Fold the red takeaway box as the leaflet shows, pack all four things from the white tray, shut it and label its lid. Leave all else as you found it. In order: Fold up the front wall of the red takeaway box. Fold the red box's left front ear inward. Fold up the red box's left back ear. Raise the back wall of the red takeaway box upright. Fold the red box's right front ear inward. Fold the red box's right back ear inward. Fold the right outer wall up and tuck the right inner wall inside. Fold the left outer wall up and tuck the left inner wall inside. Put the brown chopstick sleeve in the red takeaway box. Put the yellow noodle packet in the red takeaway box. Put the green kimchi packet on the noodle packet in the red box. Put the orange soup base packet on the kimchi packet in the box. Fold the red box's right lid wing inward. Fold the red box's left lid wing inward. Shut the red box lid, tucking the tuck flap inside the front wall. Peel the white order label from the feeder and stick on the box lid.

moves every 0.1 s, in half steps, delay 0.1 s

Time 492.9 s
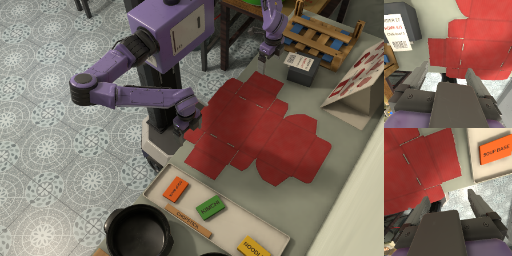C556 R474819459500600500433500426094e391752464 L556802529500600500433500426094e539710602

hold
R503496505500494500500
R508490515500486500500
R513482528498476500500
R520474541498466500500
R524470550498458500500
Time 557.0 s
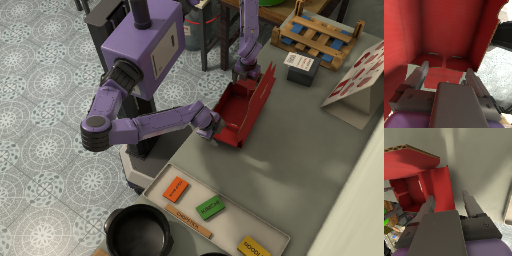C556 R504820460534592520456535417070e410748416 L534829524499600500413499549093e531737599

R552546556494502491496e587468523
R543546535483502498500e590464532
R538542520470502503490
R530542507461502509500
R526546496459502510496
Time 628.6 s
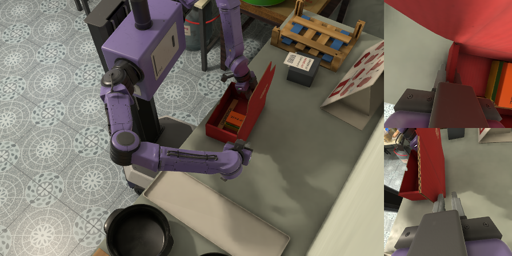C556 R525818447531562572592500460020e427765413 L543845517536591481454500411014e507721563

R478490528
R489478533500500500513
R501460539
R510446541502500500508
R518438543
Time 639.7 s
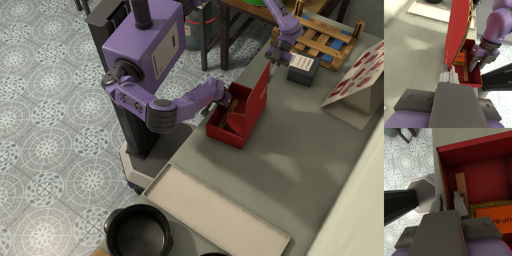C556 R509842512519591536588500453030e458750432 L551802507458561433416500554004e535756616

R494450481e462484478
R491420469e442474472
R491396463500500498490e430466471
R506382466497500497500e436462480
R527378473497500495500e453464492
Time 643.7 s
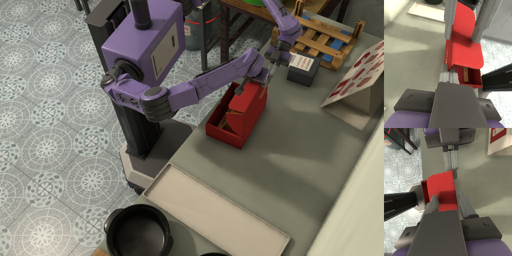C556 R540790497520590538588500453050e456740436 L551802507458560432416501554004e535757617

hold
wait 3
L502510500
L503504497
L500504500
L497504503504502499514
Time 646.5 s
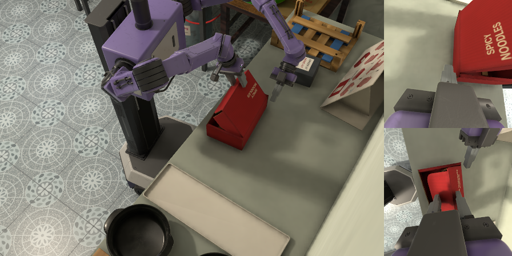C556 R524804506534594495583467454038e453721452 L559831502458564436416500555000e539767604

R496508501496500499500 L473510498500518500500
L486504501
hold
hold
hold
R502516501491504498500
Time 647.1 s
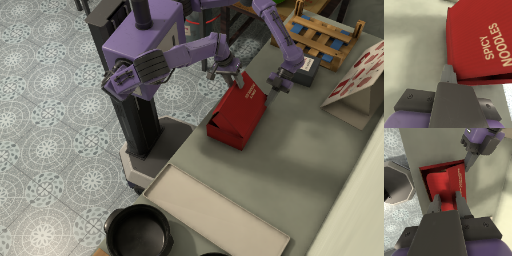C556 R522806507535593489582464456038e453719456 L554833501451564441423500564000e540769600

R499528502483508496500
R495540505481508490500e518488559
R492544508484504485497e513488555
R488544509488502482500e510488551
R487544507489500480500 Le499508506
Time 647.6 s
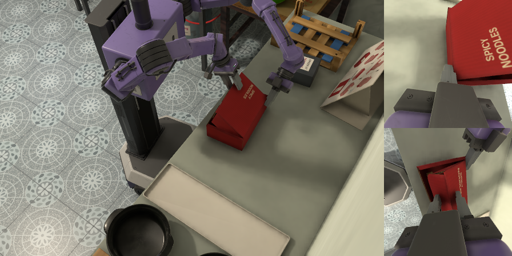C556 R521811508539590478578456456038e455717465 L554833501451564441423500564000e540769600

R489546507490500482500
R491546506491500486508
R489538507497500497500
R485528508506498509510
R484524510512500518500
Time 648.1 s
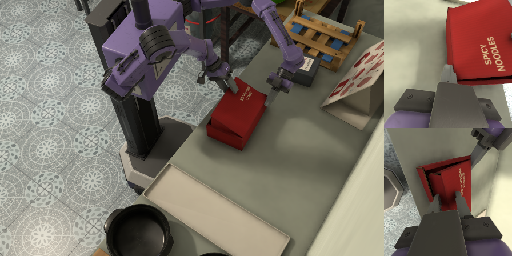C556 R518820510549583472572444459037e457715476 L553833501451565441423500564000e540770601

R482526510513500522510 L498502500500500500500
R484530510514500524500
R487534507513500522500
R493534504510500518500
R495532503507500513500e522528479
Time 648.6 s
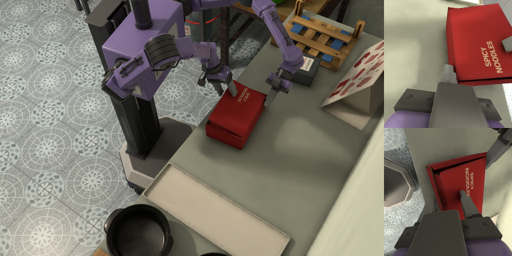C556 R514826512536591480579459455059e461719470 L553833501451565441423500564000e540770601

R496526501504500507500e518522488
R498522500503500503500e513516495
hold
hold
hold
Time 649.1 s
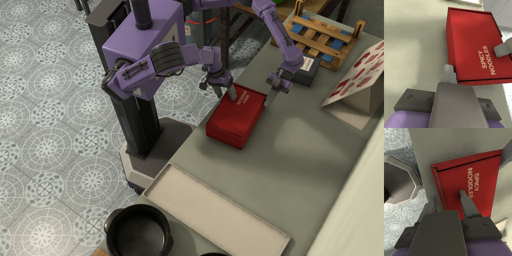C556 R514831512530594483582465454059e464724468 L553833501451564441423500564000e540770601

R496478501500500502500 L509490502500492500500
R494452501503498503472 L520476508500482500500
R493434496503498505500 L532456523500472500500
R492434483506498507500 L540440540500466498526
R498446457508498506500e458500428 L543436560503462493500
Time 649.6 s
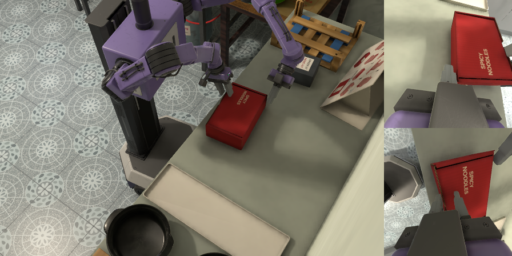C556 R513824512528595485583468454031e461721465 L557829503458565436416500555000e539767605

R504462429512498507500 L541444571507462486500
R510474401514498507500 L535458572513466478500
R514480382516498509500 L528472569518472473500
R514480376518498508500e435548388 L524482566522476470500
R516480373518498508500e433556397 L521488565521478468500
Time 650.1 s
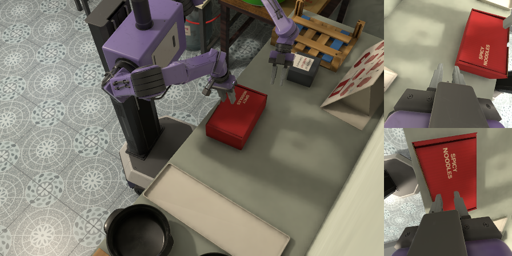C556 R515816494523597495585477453031e450724445 L564818518485574434406509532026e533756623

R514480374518498508500e436558412 L521492565521478468500
R516480373518498508500e440554430 L519492565523480468500
R516478373518498508500e448550444 L519492565523480468500
R515478377516498509500e461546458 L519492565523480468500
R512482392514498509500 L520492567523478468500
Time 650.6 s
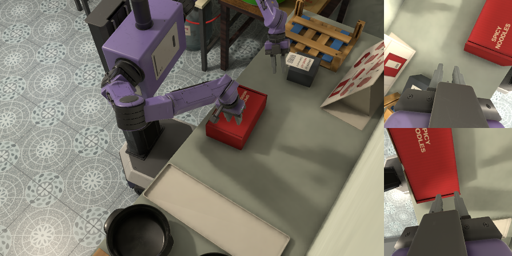C556 R519811466517598510587490452031e437736426 L568816532513584447406527520026e524745631

R509486416512498506500 L522490567525478467500
R506490445507500504500 L520488567525478465500
R503494469 L520488569525478465500e463450500
L520488569523478466500
R501498496500500500500 L521488571523478468500
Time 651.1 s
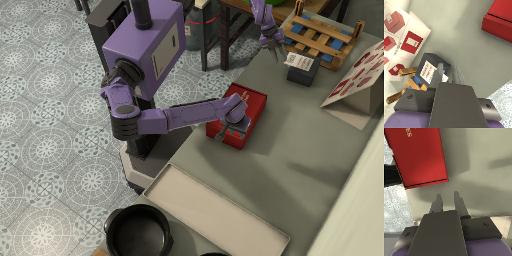C556 R520808451513598517588497452031e433742422 L572814547541584466413547511026e516734634

L520488569525478467500
L520490567523478468510
L518500559522482470500
L514514550517484476500
L510526535512490483500
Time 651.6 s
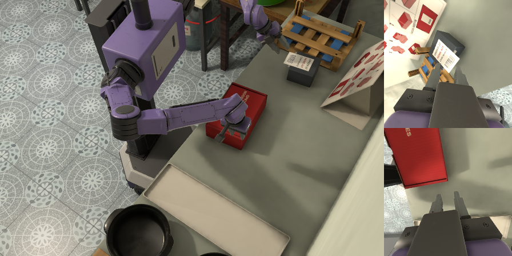C556 R520808451513598517588497452031e433742422 L576813561564576487424565508036e510727633

L505530519
L501524506
L500514502e510510500
Le506508501
L500502500
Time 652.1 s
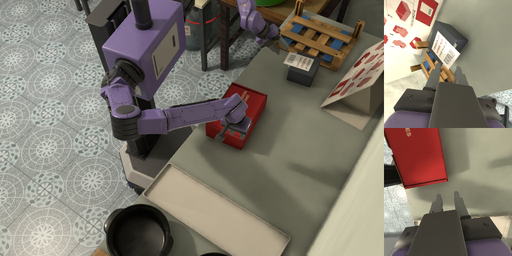C556 R520808451513598517588497452031e433742422 L577818564568573493427568508036e512728631

hold
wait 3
R496500501 L498498500
R496498501 L496498501
hold
L498500500
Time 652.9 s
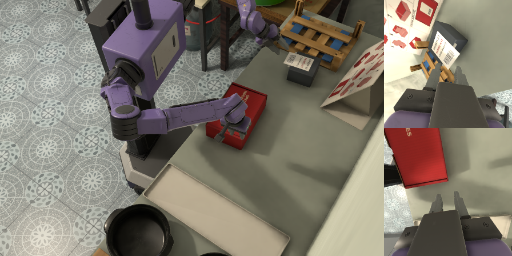C556 R520808451513598517588497452031e433742421 L577818564568573493427568508036e513728631

hold
R500500500
hold
L499512502499504496500
L497530503498508492500
L497546505499516486500
L499554504502522483500
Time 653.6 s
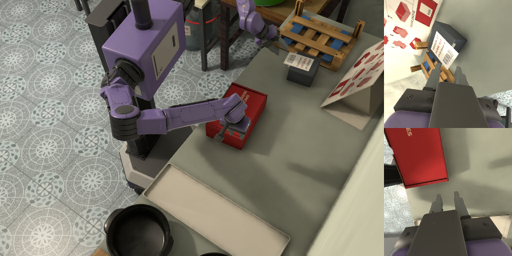C556 R520808451513598517588497452031e433742421 L576820565569572491429570509036e513730632

L506546501508528482500
L514536497513530485500
L523522493513524487500
L531514491508516492500
L534510488
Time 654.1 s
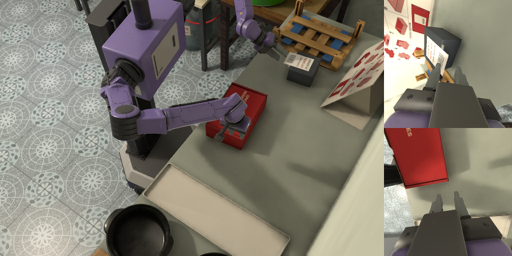C556 R520808451513598517588497452031e433742421 L578829565575564482441576526036e518739635

L537506489
L531492491
L522470491
L513466493
hold
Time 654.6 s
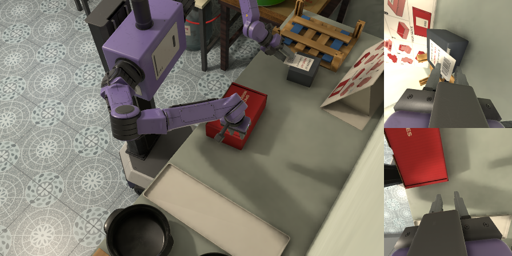C556 R520808451513598517588497452031e433742421 L585829563575563480443577529036e520738632

hold
L500498502500500500464
L500500502
hold
hold
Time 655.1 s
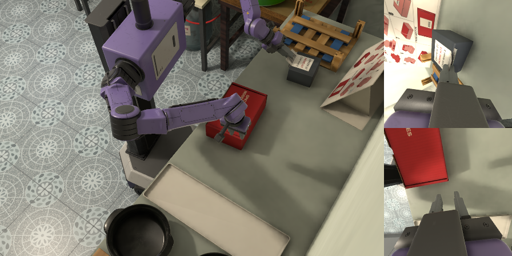C556 R520808451513598517588497452031e433742421 L586826562575563480443577529004e519736631

hold
hold
hold
hold
L496496501
L491488504
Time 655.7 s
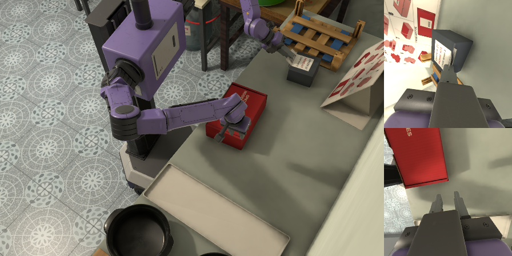C556 R520808451513598517588497452031e433742421 L586826562575563480443577530000e519736631

L483474508497494505500
L480456511494486508500
L478436513491474512500e457450500
L476420512487466513500
L477406505488464509500
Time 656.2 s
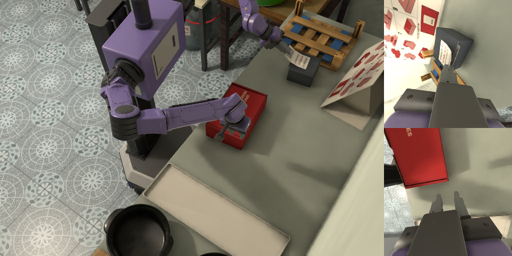C556 R520808451513598517588497452031e433742421 L583819564574565483438575523000e514731632

L472404496493468504500
L459422466
L440448438502492500500
L426474411506502501500
L419492398507508503500e507470422
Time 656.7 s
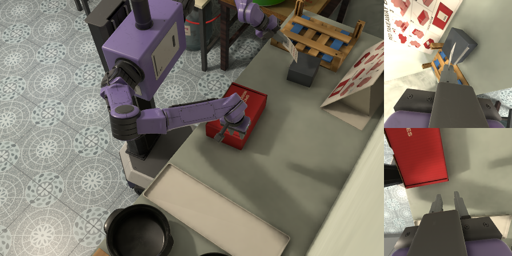C556 R520808451513598517588497452031e433742422 L575801560574567494433574506000e503717625

L415502392507512503500e531496437
L415502392505514503500e537506440
L416502394505514503500e521496423
L415500392505514503500e503484405
L413502389505514505500e489482398
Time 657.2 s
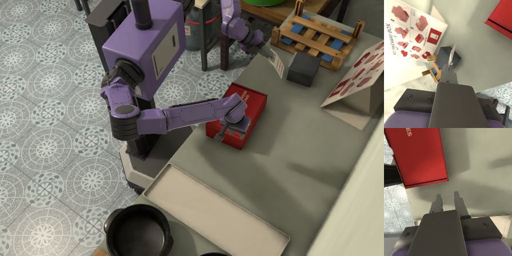C556 R520808451513598517588497452031e433742422 L558800537572569492433572515000e507713608

L412502387505514503500e482486397
L413502389505514505500e478494398
L415502390505514503500e477498403
L415502392505514503500e476504405
L415502390505516503500e474510407
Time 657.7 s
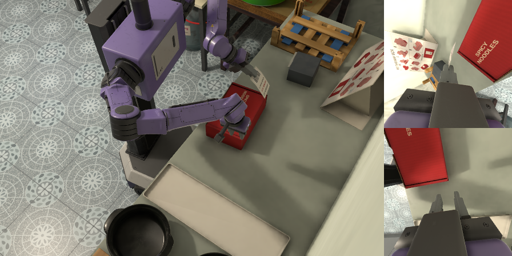C556 R520808451513598517588497452031e433742422 L539801513570571489433570525000e503710585

L415500390505516503500e473514410
L418500396505514503500e472518416
L442500427503510503500
hold
L493500489
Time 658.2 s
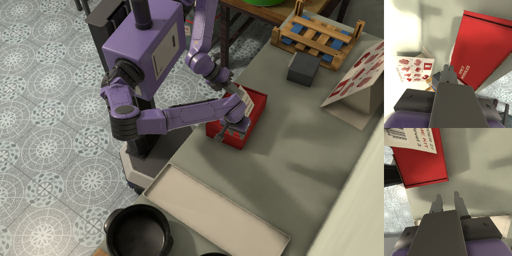C556 R520808451513598517588497452031e433742422 L522801491567573485434567534000e498713566

hold
hold
hold
hold
L500512500
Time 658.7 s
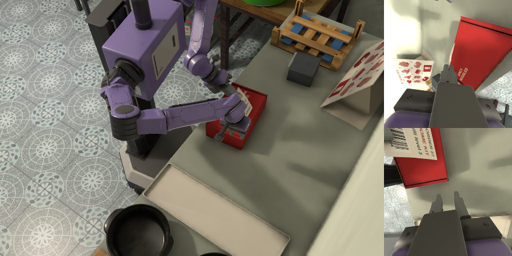C556 R520808451513598517588497452031e433742421 L521801489566573484434567535000e498713566

L499524502
L491542506
L485552508
L478556513
L473556515e489512472
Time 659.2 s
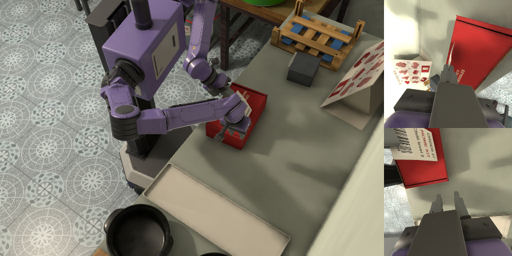C556 R520808451513598517588497452031e433742422 L520807490566573484434567535000e497714562

L473550517e494514475
R501500504 L476544514e507518478
R505504521 L482538510e518522481
R509510547 L487536507e516522482
R516518578 L491532506e509518484
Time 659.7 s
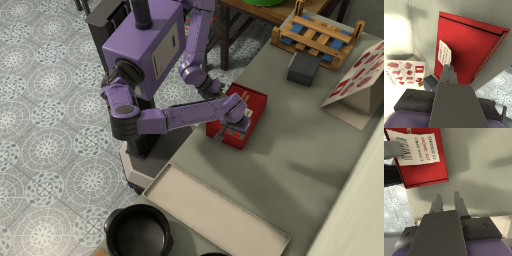C556 R520808452513598517588497452031e433742422 L514818492566573484434567535000e497718557

R522524602 L493524506
R524526613 L495514503
R523526618 L497508503
R522528614e567490542
R521530608e565496542
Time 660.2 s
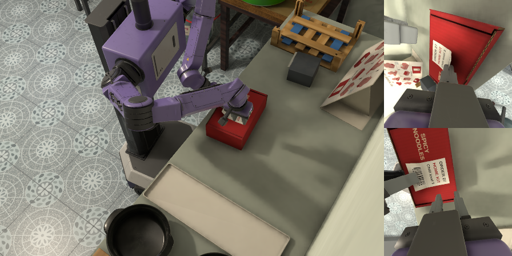C556 R524813473512598516588497452031e444738429 L513823493566573484434567534000e497720554

R517536582
R511542557
R506550527
R503554512
R500548502
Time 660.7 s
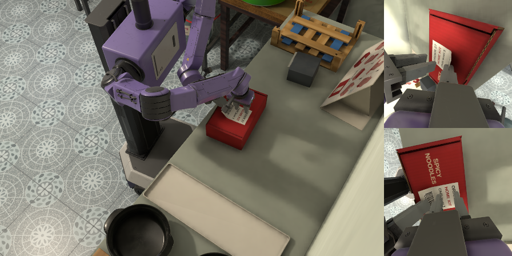C556 R527822489512598517588497452031e455739436 L513823493566573484434567535000e497720554

R498538500
R500522500
hold
hold
L500494500500502500512
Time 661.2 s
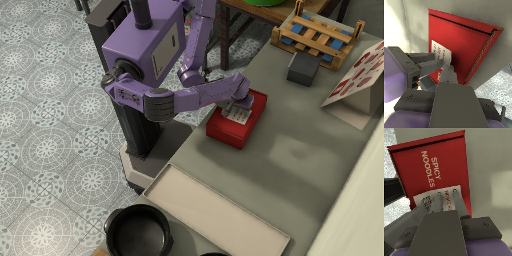C556 R527827490513598517588497452031e457741436 L513824493566573484434567535000e497720554

L498490500
L483480506
L472464513500500500518
L476460522499498502500
L492464535498498509500e517476554
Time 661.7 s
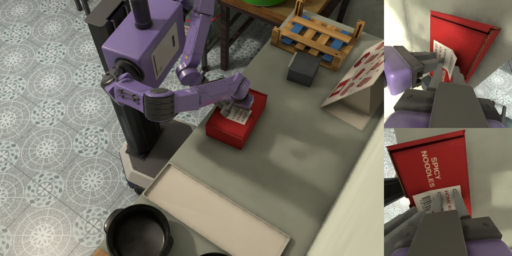C556 R527827490512598517588497452031e457741436 L511820494566573484434567535031e496718556

L520470561494496518500e550478591
R500510498 L546476584492496527500e577484630
R500494498 L570478597495496530500e590498658
R500476500 L580480598499500531500e589518672
R494466501 L591482590504502528500e579538671
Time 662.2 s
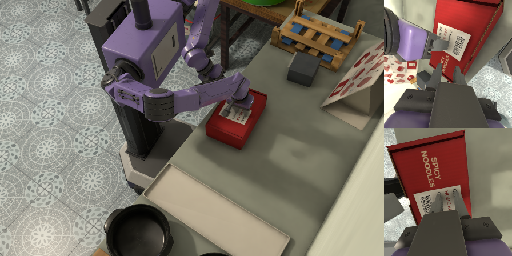C556 R527827490513598517588497452031e457741436 L515813508556581482425559531031e507714577

R485466508 L596482585508506527500e562552660
R462480521 L601484579510508524500e547562647
R446490531 L597486574510508524500e533564626
R447502529 L570492554
R461512519 L535496529506502507500
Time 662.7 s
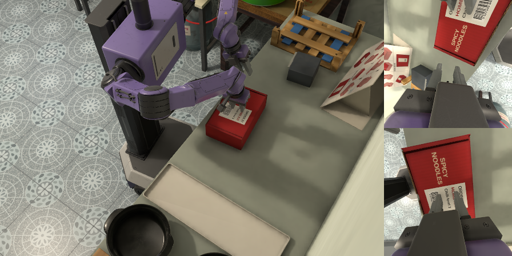C556 R522822493513598517588497452031e453737436 L535809526537591483416541536031e519725612

R478524509e501508496
R490532502 L503498497502500500500
R498534500
R500530502
R500518502 L500500502
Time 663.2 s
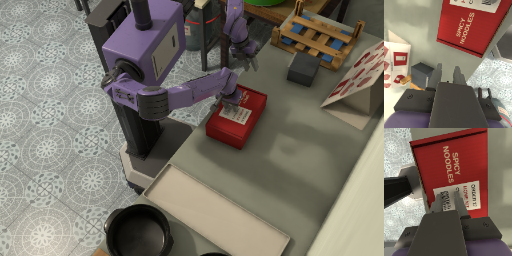C556 R517827495513598517588497452031e453737436 L540809530534593484416538538031e520728617

hold
hold
hold
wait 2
L504500499
hold
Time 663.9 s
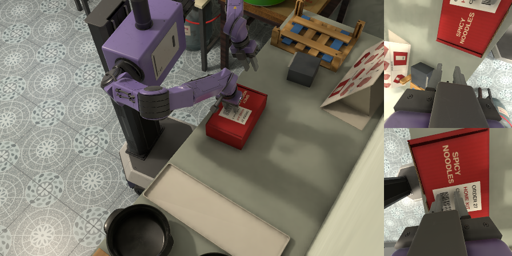C556 R517828495513598517588497452031e454737436 L540808530534593484416538538031e520728617

hold
hold
R500490500 L501500498
R500466498500500500530
R499436494
R496418484
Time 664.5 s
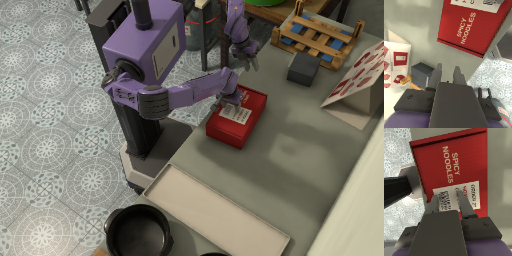C556 R517825495513598517588497452060e453737436 L540809530534593484415537538031e520728617

R489420461e449486475
R485432438
R482444414
R478450398
R475452393 L500500500
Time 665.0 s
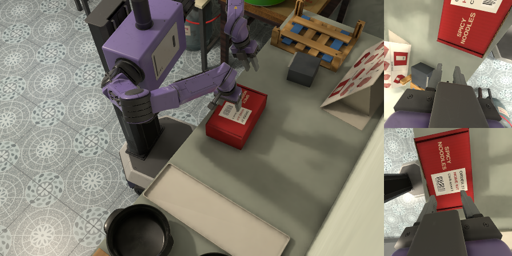C556 R515809483513598517588497452061e442733430 L540808530534593484415538538031e520728617

R476454397
R483468428e453516476
hold
hold
hold
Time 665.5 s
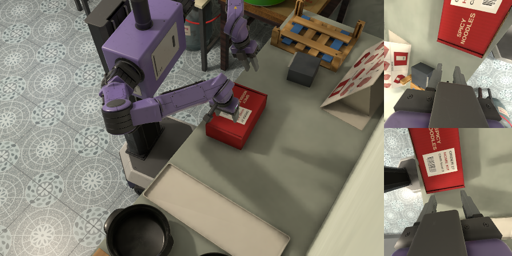C556 R511802467513598517588497452061e429736423 L540808530534593484416538538031e520728617

R500500500
hold
hold
hold
hold
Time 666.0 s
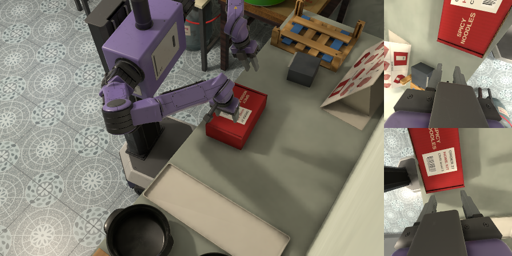C556 R511802467513598517588497452061e429736423 L540808530534593484416538538031e520728617

hold
hold
hold
hold
hold
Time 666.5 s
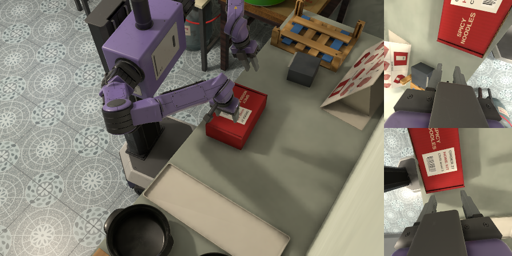C556 R511802467513598517588497452061e429736423 L540808530534593484416538538031e520728617

hold
hold
hold
hold
hold
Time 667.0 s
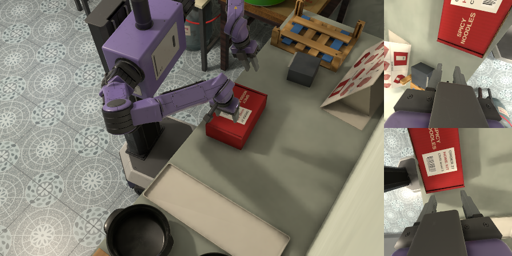C556 R511802467513598517588497452061e429736423 L540808530534593484416538538031e520728617

done
